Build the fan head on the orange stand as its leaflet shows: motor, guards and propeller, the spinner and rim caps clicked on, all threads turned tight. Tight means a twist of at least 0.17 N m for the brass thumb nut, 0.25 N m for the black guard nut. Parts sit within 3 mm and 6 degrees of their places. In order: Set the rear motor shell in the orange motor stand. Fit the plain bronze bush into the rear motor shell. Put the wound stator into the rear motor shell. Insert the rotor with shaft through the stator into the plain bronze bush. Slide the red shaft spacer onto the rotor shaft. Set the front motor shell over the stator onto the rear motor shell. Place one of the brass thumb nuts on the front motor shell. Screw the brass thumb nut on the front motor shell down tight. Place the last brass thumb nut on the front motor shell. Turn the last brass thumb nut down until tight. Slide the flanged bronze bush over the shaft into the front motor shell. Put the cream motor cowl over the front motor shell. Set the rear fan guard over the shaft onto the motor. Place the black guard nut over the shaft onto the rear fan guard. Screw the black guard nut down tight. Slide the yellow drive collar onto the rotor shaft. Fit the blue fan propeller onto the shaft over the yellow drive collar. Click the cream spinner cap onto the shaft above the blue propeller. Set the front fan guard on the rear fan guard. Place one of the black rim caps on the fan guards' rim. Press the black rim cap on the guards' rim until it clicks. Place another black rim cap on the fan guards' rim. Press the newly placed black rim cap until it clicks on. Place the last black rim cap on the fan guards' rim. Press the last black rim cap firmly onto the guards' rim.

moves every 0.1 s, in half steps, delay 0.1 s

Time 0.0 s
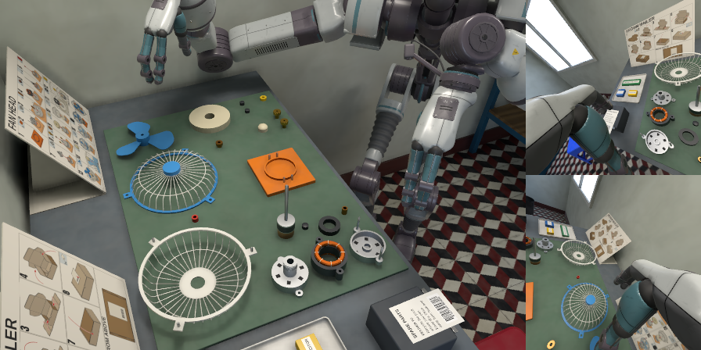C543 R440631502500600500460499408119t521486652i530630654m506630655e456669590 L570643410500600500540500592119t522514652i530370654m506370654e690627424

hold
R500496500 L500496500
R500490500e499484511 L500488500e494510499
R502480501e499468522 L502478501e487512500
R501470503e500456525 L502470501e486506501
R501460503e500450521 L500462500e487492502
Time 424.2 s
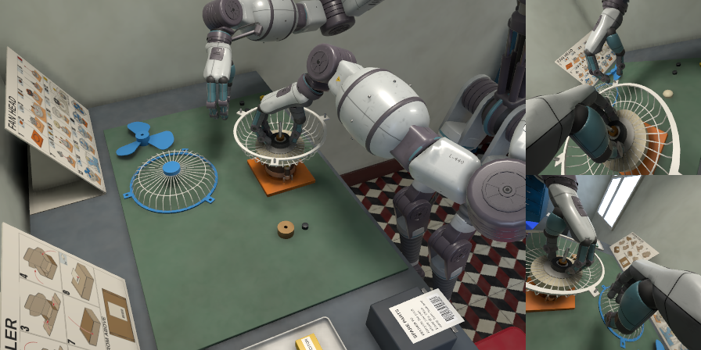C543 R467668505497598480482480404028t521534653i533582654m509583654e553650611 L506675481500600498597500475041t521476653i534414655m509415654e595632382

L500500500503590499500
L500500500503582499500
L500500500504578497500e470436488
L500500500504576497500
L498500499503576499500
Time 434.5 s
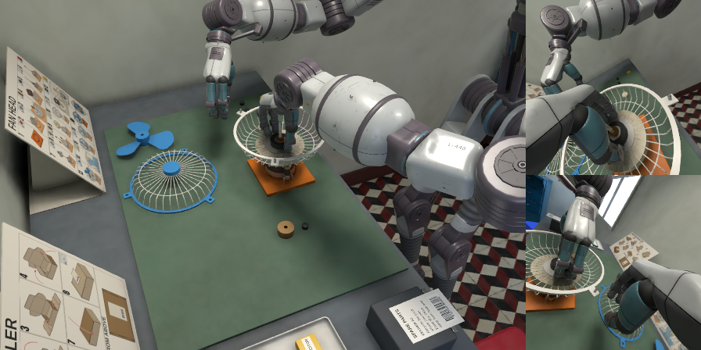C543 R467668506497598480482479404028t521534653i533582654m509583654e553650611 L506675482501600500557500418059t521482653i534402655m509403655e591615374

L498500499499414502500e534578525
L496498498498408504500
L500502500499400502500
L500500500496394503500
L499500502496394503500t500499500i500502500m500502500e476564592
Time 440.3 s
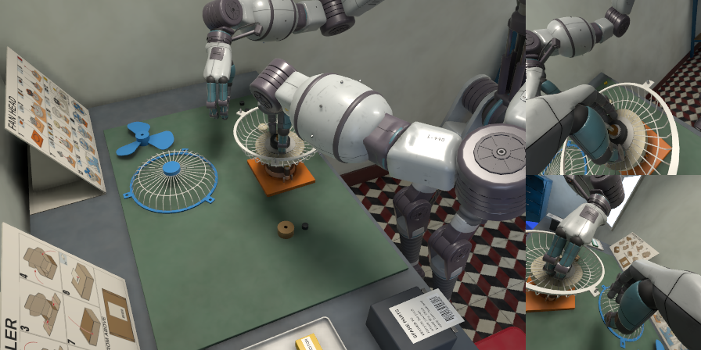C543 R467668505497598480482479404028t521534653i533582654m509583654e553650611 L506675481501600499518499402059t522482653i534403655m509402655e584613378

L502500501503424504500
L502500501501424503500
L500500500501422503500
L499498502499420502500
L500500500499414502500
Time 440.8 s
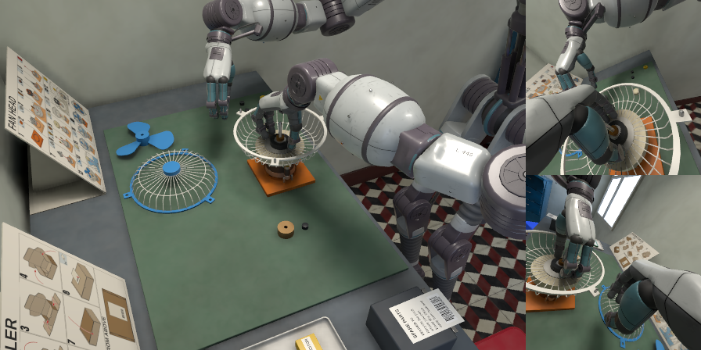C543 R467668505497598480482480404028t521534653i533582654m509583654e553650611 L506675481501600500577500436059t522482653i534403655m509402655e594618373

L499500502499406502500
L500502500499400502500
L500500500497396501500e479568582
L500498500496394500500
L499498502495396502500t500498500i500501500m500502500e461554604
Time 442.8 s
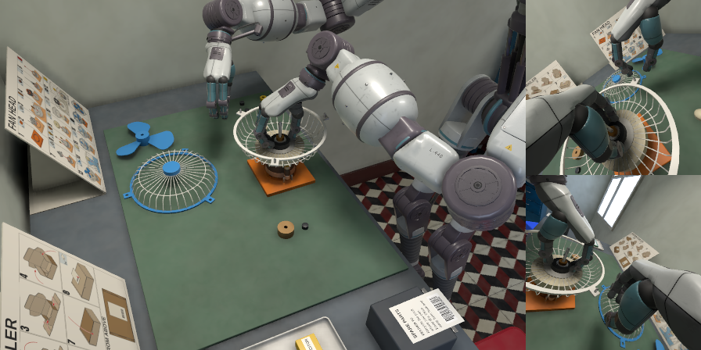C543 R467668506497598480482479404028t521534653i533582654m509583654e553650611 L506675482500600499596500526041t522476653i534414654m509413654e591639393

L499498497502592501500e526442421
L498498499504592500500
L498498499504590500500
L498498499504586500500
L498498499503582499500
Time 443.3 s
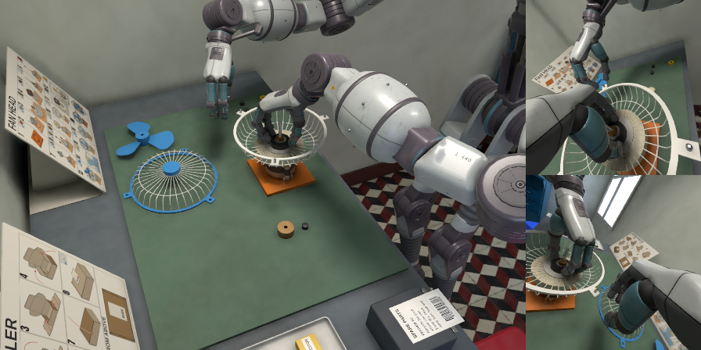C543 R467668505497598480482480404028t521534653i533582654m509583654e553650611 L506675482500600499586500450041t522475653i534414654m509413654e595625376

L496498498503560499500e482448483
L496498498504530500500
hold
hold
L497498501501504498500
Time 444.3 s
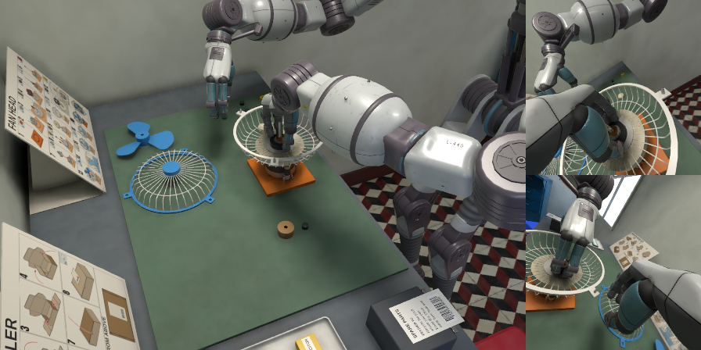C543 R467668506497598480482480404028t521534653i533582654m509583654e553650611 L506675482500600500541500409041t523475653i534414654m509414654e590613373

hold
L497498501500532500500
L497498501500558500500
L497498501500548500500
Lt498481496
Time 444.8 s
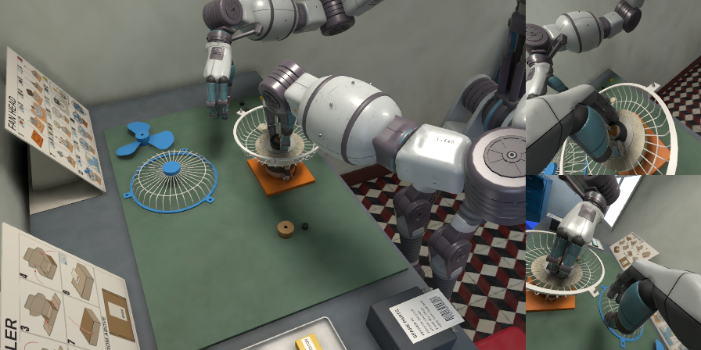C543 R467668506497598480482480404028t521534653i533582654m509583654e553650611 L506675482500600500518500402041t524475653i534414654m509414654e587612376

hold
Lt495481496i499509498
L499498502503508499500
L499498502500534500500
L499498502500556500500
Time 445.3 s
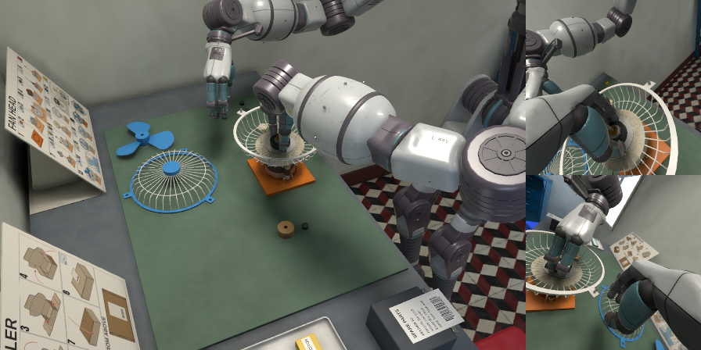C543 R467668505497598480482480404028t521534653i533582654m509583654e553650611 L506675481500600500511500401041t524475653i534414654m509414654e585612377

L499498502500546500500
Lt493481496m500508498
hold
hold
L500498500500536500500t490481496e473490524
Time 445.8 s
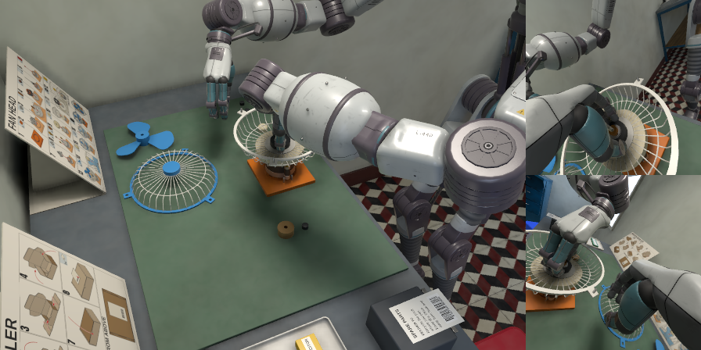C543 R467668506497598480482480404028t521534653i533582654m509583654e553650611 L506675481500600500488500401041t527475653i534413654m508414654e581613382

L500498500500562500500
L499498502501550498500t489481496
L499498502
L503498499498508499500
L503498499
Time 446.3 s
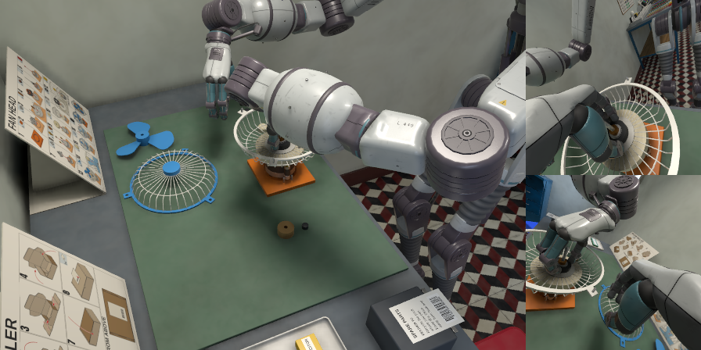C543 R467668506497598480482480404028t521534653i533582654m509583654e553650611 L506675482500600501461501408040t522474653i534412655m508416654e575612387

L503498499500504500500t495487497i500508498m501504498
Lt498496499i500503499m500501499
Lt500501500i500499500m500499500
hold
Lt500501500i500499500m500499500
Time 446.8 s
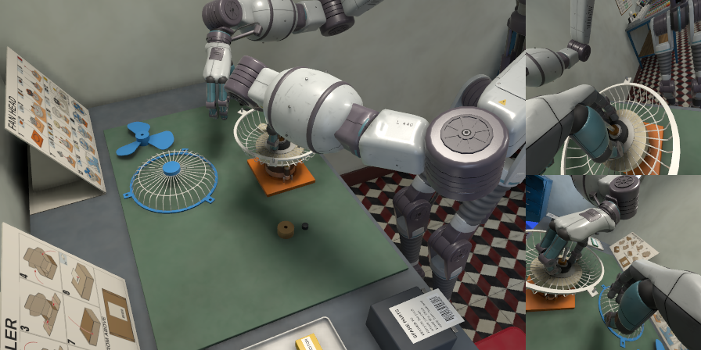C543 R467668506497598480482480404028t521534653i533582654m509583654e553650611 L506675482500600500460500408043t522476653i534411655m508414654e575612388

Li500499500m500499500
Lt500502500i500497500m500497500
Lt500506500i500494500m500491500
Lt500507500i500493500m501487500
Lt500504500m501491500
Lt500500499m501497500
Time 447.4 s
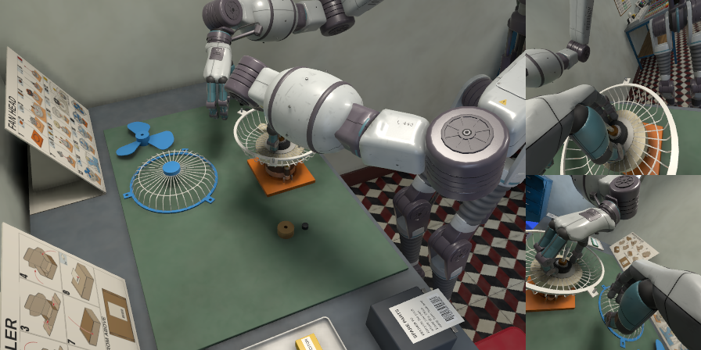C543 R467668506497598480482480404028t521534653i533582654m509583654e553650611 L506675482500600500459500409056t521481653i534405655m508405655e575611388

Lt500499500
Lt500499500
Lm500501500
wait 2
Rt500498501i500503501m500499500
Rt500488502i499514503m499491495
Rt500472503i495530503m498477473
Rt500464501i491535500m499475454
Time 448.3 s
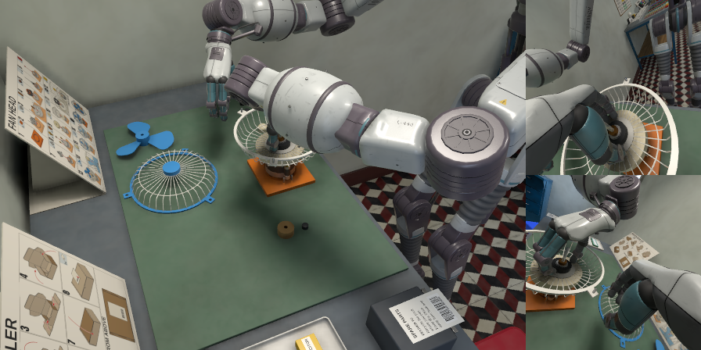C543 R467668506497598480482480404036t521527654i533591657m508577651e553650611 L506675482500600500459500409058t521482653i534403655m509403655e575611388

Rt500466497i492530496m501483453
Rt500478496i493518495m501496468
Rm501500485
Rm500500493
hold
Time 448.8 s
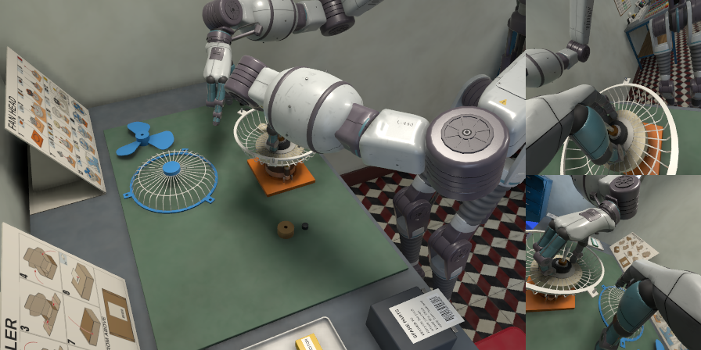C543 R467668506497598480482480404082t521487652i522625654m508555595e553650611 L506675482500600500459500409058t521482653i534403655m509403655e575611388

hold
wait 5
R505502512500506500500t500508501i499496500 L500482500
R510506524502512501500t500511501i499493500 L500460500
R519510542503522499500t500513501i499491500 L499432497500498500500e494464486
R524512553505528498500t500511500i500492499 L501420494500494500500e497458480
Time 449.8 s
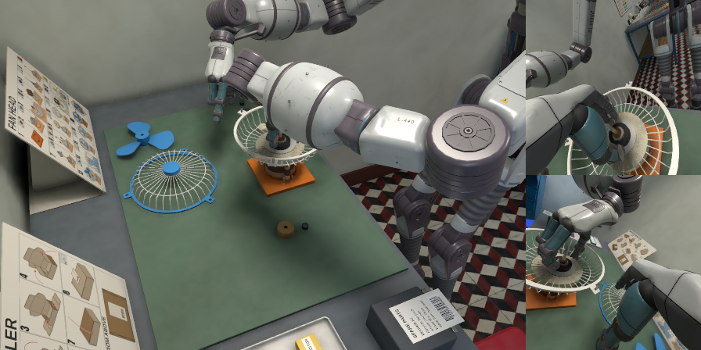C543 R468668509495598481477480405070t521495653i521618656m508555593e555650614 L506670481500600500459500409058t521482653i534403655m509403655e575610387

R528516562505534498500t500511500i500492499 L498430478503480499500e516468466
R529518565505536498500t500511500i500491500 L498454465504466497500e534486453
R532522567506536497500t500510497i500490496 L497476455506460497500e545496445
R532520567506536497500t501510491i501489491 L498486456505460498500
R530516568506538497500t502511484i502490485 L496488457507460499500
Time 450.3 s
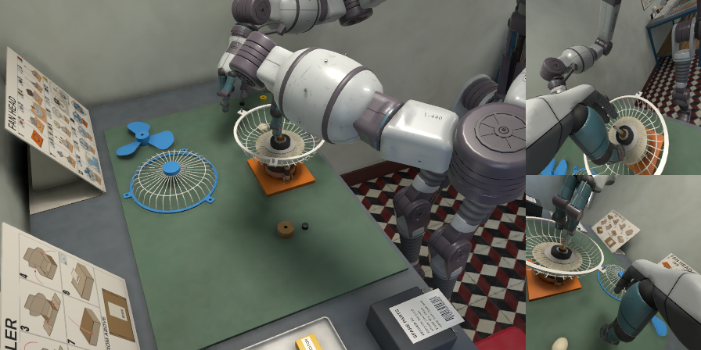C543 R475673526493599487449486416045t522513652i521603652m508555593e571649628 L506657474501600503482503402058t521482653i534403655m509403655e580603378

R529518570505538496500t502509484i503491485e571506529 L498492458507460499500
R529520570505536496500t502507489i503491490e570510522 L499498459504462500500
R529520570506536497500t501507495i501497496e569512514 L499498459504462500500
R529522570507536495500t500504498i500497499 L498500458506462501500
R529522570506538494500i500497499 L498500458506460501500
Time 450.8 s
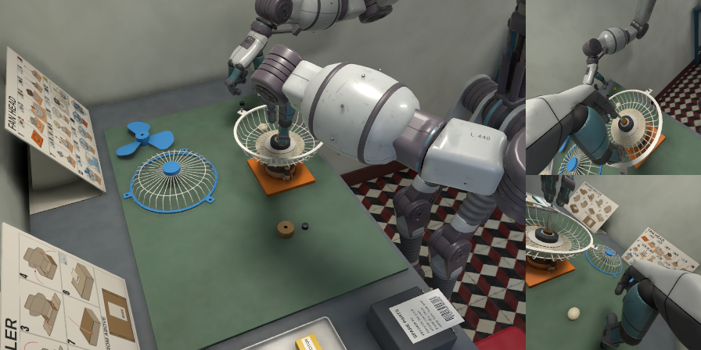C543 R482678544493600493423490437025t524527634i525590635m508555593e589651636 L505655464499600508517508402058t521482653i534403655m509403655e593603366

R530522568506538494500 L499502459505460503500
R530522568506538494500t500502500i500498500 L499502459505462503500
R527522569506536494500t500501500i500499500 L499504459505462503500
R527524569504536493500t501505499i501496499m500500497 L498506461505460503500e551492468
R524524565504534493500t500499500i500500501m501500500 L498506461504460505500
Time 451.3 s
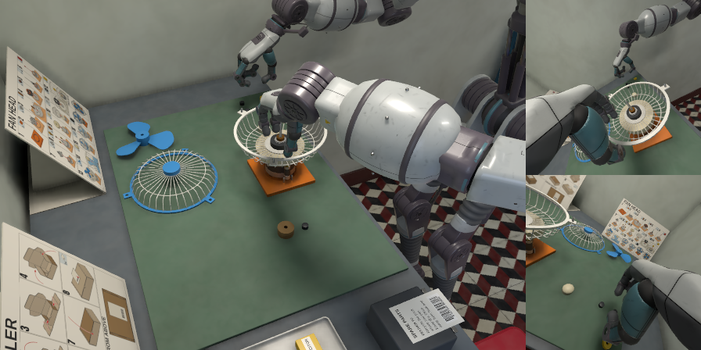C543 R489683562497600497406496465021t524529633i525586635m508555593e606654637 L505655454494599511549513414058t521482653i534403655m509403655e607603357

R524522558503532495500t500500501i500501500m500500501 L499508459504462505500
R518520543505524496500t500499501 L499512459503462504500
R512518529504516497500i500501500 L499514459503460504500
R504510514t500500499 L498518461504460505500
R502506505501504498500 L498524461504462505500
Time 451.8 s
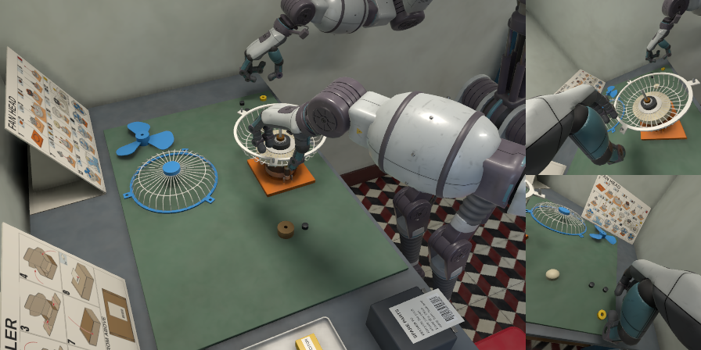C543 R494688574500600499401500486020t524530634i525587635m508555593e617657635 L504658443487599511576517437058t521482653i534403655m509403655e619603352

L499532463502464505500
L499538468500468504500
L500544479501478503500
L498540490
L499526497499496502500
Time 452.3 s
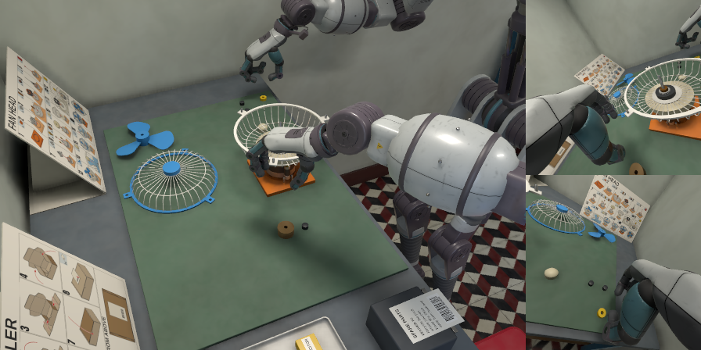C543 R494688574500600499401500487020t524530633i525587635m508555593e618658634 L504667435482598510589521459058t521482653i534403655m509403655e629611351

hold
hold
hold
R500514500
R500530500
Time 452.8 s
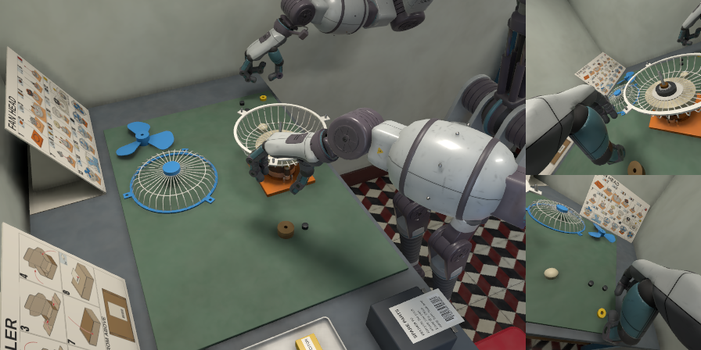C543 R494688574500600499401500487020t524530633i525587635m508555593e617658634 L504669435481598509589521460058t521482653i534403655m509403655e629613352

R502546501
R502554501
R501554498
R501548498
R500538500
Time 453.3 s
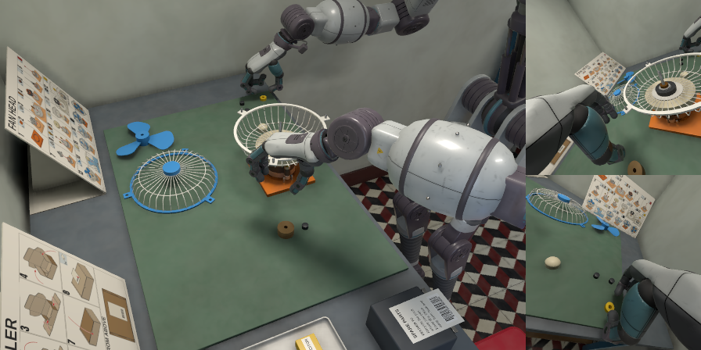C543 R494700574501600499401501487020t524530633i525587635m508555593e620660632 L504669435481598509589521460058t521482653i534403655m509403655e629613352

R500530500
R502518501
hold
R500502500
R500502500
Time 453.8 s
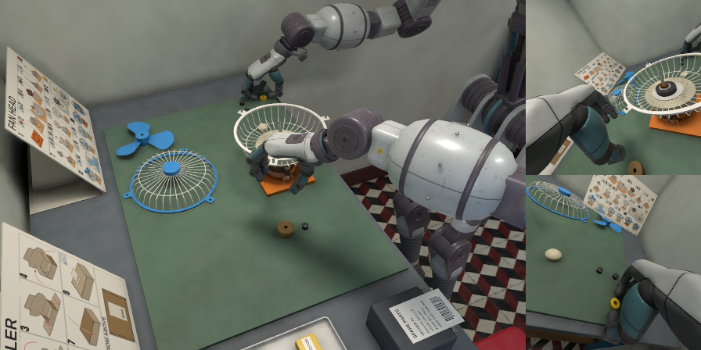C543 R494705574500600499401500487020t524530633i525587635m508555593e622661630 L504669435481598509589521460058t521482653i534403655m509403655e629613352

Rt500503500i500497500
Rt500505500i500495500
hold
Ri501495500
Ri501496500
Rt500501500i501496500
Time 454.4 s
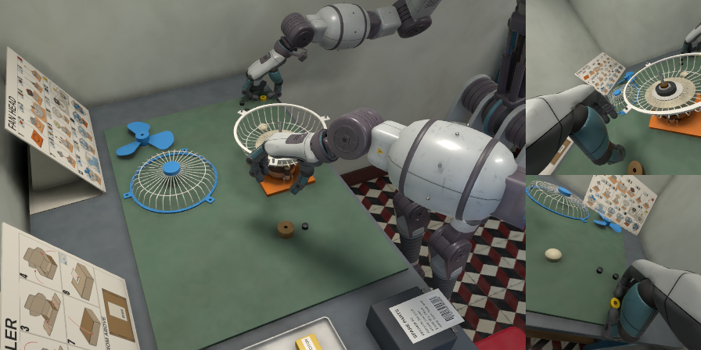C543 R494706574500600499401500487013t524535633i526581635m508555593e622661630 L504669435481598509589521460058t521482653i534403655m509403655e629613352

Rt500502500i500496500
Rt500503500i500496500
Rt500503500i500496500
Rt500503500i501496500
Rt500499500i500500501
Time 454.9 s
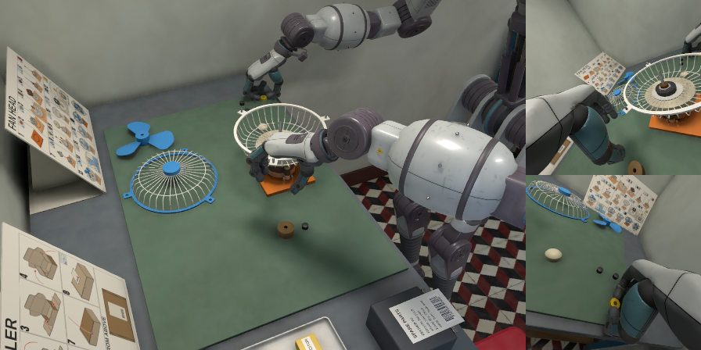C543 R494706574500600499401500487007t524537633i526576635m508555593e622661630 L504669435481598509589521460058t521482653i534403655m509403655e629613352

Rt500502499i500498499m500500498
Rt501505497i501495497m500499496
Rt501507497i501493497
Rm500500496
Rt501508498i501493498m501500496
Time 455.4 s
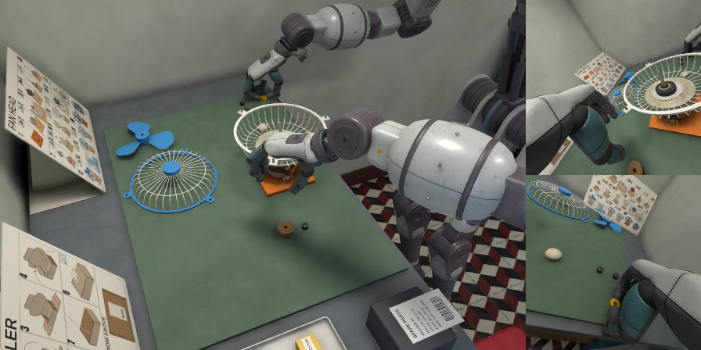C543 R494706574500600499401500487005t524538632i527574634m508554589e622661630 L504669435481598509589521460058t521482653i534403655m509403655e629613352

Rm501500496
Ri501493497m500500496
Rm500500496
hold
Rt501508497m500500496
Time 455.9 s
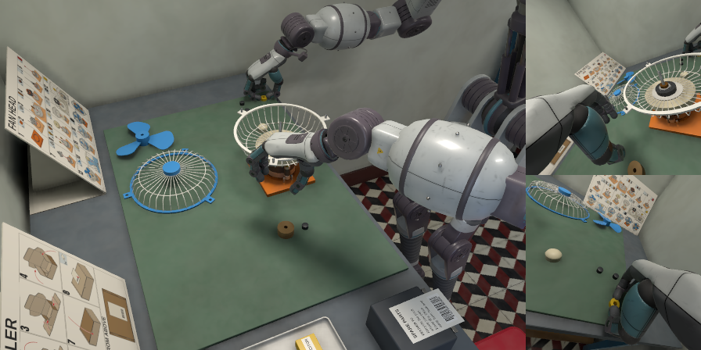C543 R494706574500600499401500487005t524539633i527574635m509554583e622661630 L504669435481598509589521460058t521482653i534403655m509403655e629613352

hold
R499502502
Rm500502498
hold
R500502500
R500500500
R499484497500498500500
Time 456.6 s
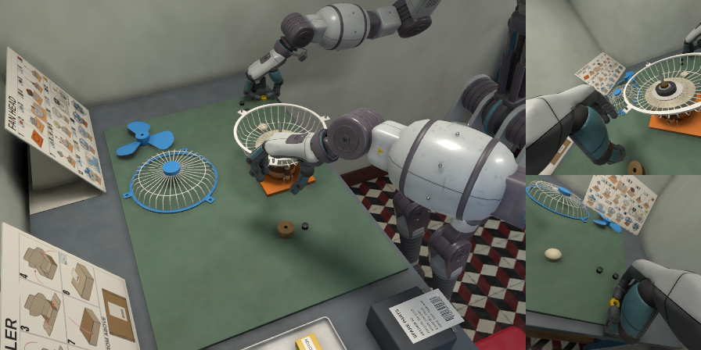C543 R494706574500600499401500487006t524539633i527574635m509556578e622661630 L504669435481598509589521460058t521482653i534403655m509403655e629613352

R499464493
R502440476500494500500
R506428455500490500500
R505424435500484500500
R506430417500480500500
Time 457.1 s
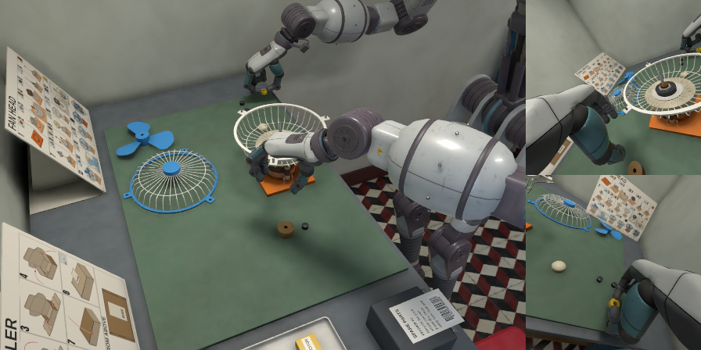C543 R494695570500600500401500483006t524539633i527574635m509556578e618660632 L504669435481598509589521460058t521482653i534403655m509403655e629613352

R507438406501476498500
R507442402498476499500
R508446400498474499500
R511450399498474499500
R510454396498474499500
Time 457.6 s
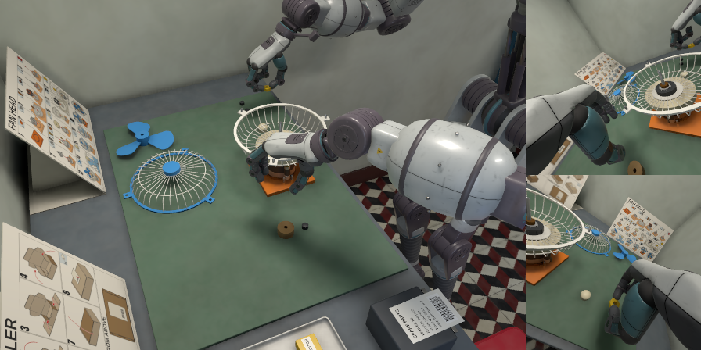C543 R497679547500600500407500464006t524539633i527574635m509556578e602659631 L504669435481598509589521460058t521482653i534403655m509403655e629613352

R509456394498474499500
R509458394498474499500
R509460394498474499500
R510464392498474499500e422516434
R508466391498472499500e424516426 Le497492496
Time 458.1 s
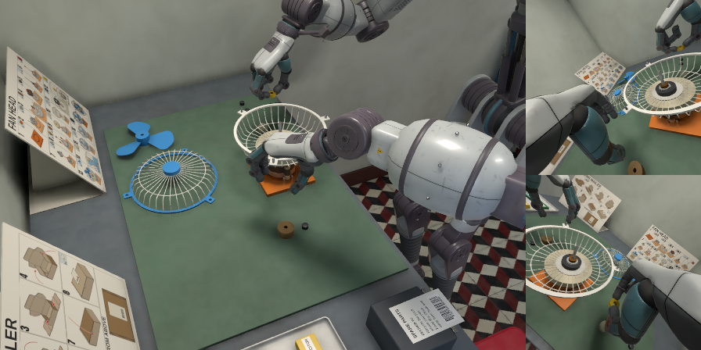C543 R500668520500600500417500444006t524539633i527574635m509556578e582661620 L504669435481598509589521460058t521482653i534403655m509403655e629613352

R508468391498472499500e426512422
R508468391498474499500e431508420
R510478396498476499500
R509486407498478499500
R507500436498482499500
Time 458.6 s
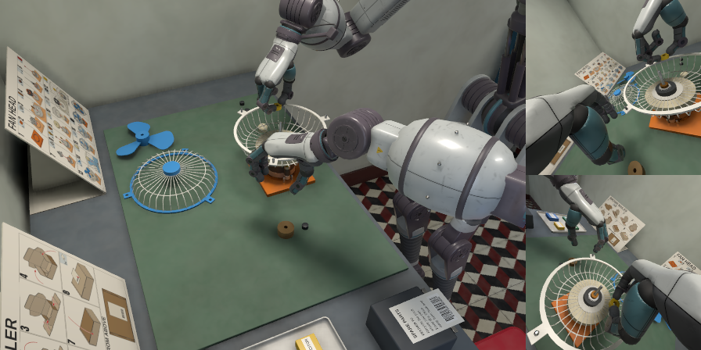C543 R503660492500600500433500426006t524539633i527574635m509556578e564664600 L504669435481598509589521460058t521482653i534403655m509403655e629612351

R505512462498490499500 L500500500
R501512485
hold
hold
R502502501
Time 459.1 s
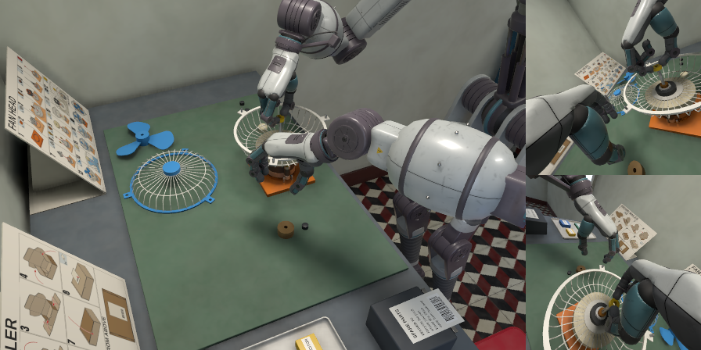C543 R504661483501600500439500421006t524539633i527574635m509556578e560665593 L504669435481598509589521460058t521482653i534403655m509403655e629612351

hold
hold
R501506498
R503514499
R503518499
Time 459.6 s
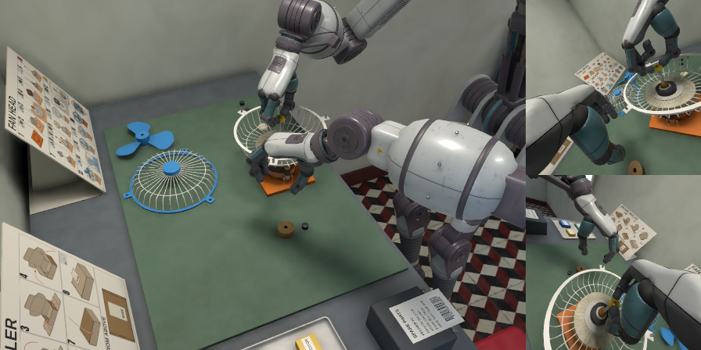C543 R504662483501600500439500421006t524539633i527574635m509556578e561665593 L504669435481598509589521460058t521482653i534403655m509403655e629612351

R501518498
hold
R500504500
hold
hold
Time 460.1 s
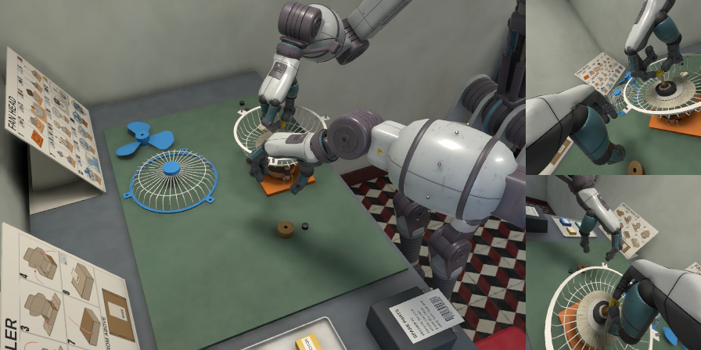C543 R505665482501600500439500421006t524539633i527574635m509556578e563666594 L504669435481598509589521460058t521482653i534403655m509403655e629612351

R499512502
R499522502
R500532500
R500532500
R500530500
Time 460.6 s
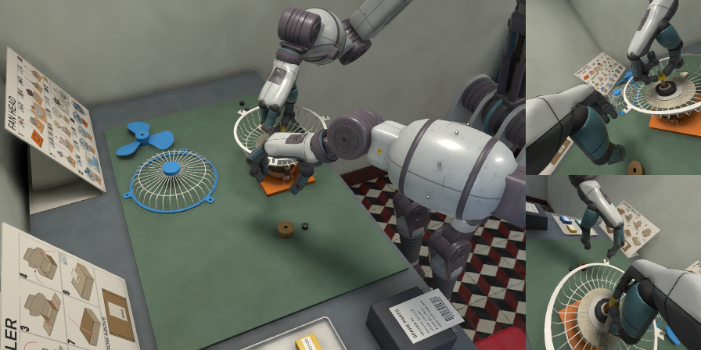C543 R505670483501600500439500421006t524539633i527574635m509556578e564666595 L504669435481598509589521460058t521482653i534403655m509403655e629612351

R500524500
R500514500
hold
hold
hold
Rt501506498i501494497
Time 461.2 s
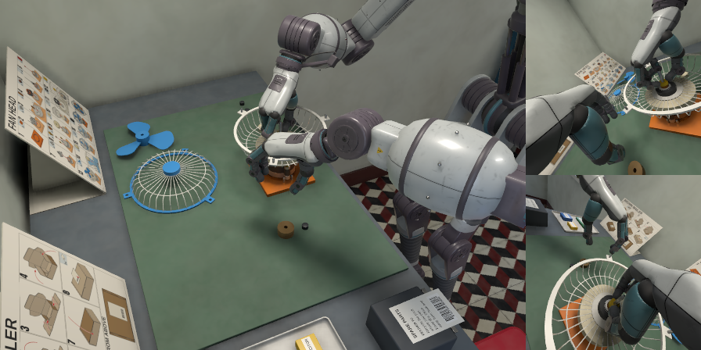C543 R505674483501600500439500421006t524539633i527574635m509556578e567667596 L504669435481598509589521460058t521482653i534403655m509403655e629612351

Rt500502499i500498499
Rt500499500i500501500
hold
Rt500499500i500501500
Rt500499500i500501500
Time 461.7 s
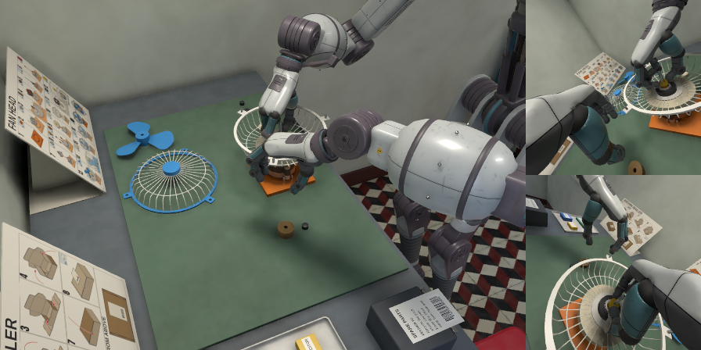C543 R505674483501600500439500421008t524538633i527576635m509556578e567667596 L504669435481598509589521460058t521482653i534403655m509403655e629612351

Rt500497500i499503500
Rt500493500i499509500m500499504
Rt500493500i499509500m500498509
Rt500496500m500498509
Rm500499509
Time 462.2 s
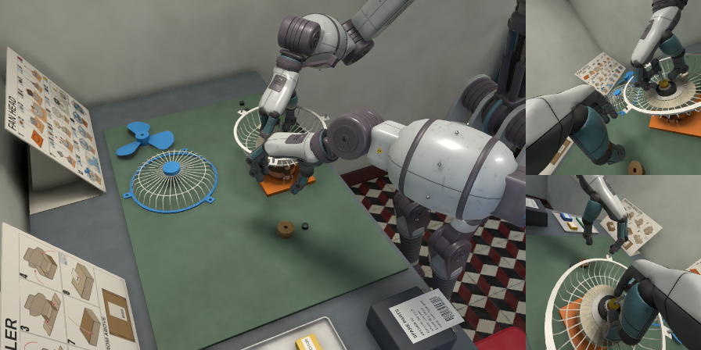C543 R505674483501600500439500421018t524531633i525585635m509554585e567667596 L504669435481598509589521460058t521482653i534403655m509403655e629612351

Rm500500506
hold
Rm500501502
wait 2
R500488500
R500474500
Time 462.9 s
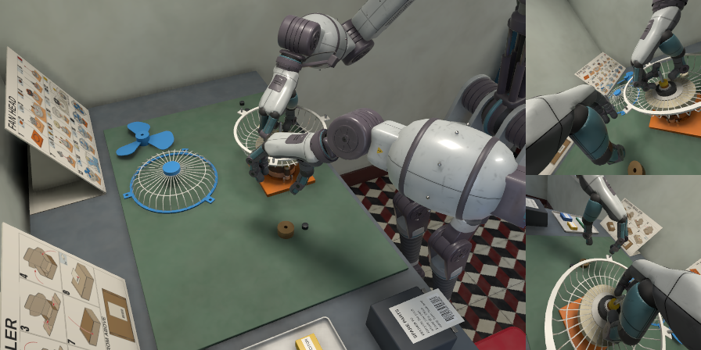C543 R505674483501600500439500421019t524530633i525586635m509555593e567667596 L504669435481598509589521460058t521482653i534403655m509403655e629612351

R500456500
R500452500
R498454499
R500466500
R500482500
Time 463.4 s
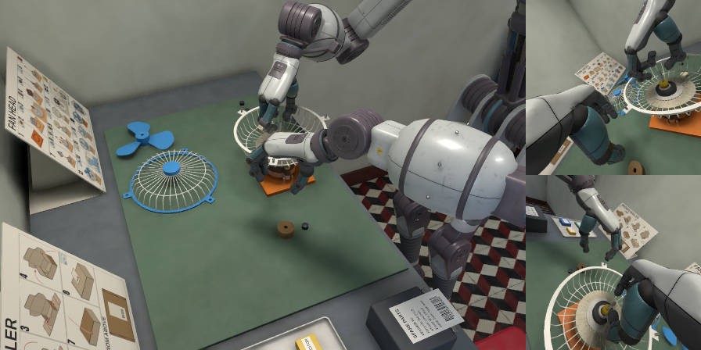C543 R504664483500600500439500421019t524530633i525586635m509555593e562665594 L504669435481598509589521460058t521482653i534403655m509403655e629612351

hold
hold
hold
Rt501498504i499504506
Rt500486515i497518516
Rt501474520i496533518
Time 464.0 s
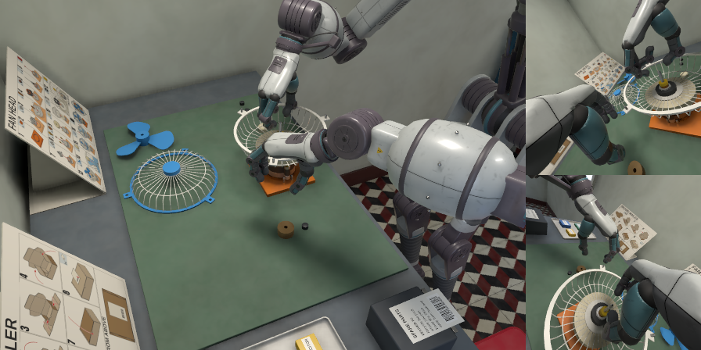C543 R504662483501600500439500421022t525529635i525589640m509555593e561665593 L504669435481598509589521460058t521482653i534403655m509403655e629612351

Rt501466515i498533511
Rt499470505i500524501
Rt496482499
Rt496492498
hold
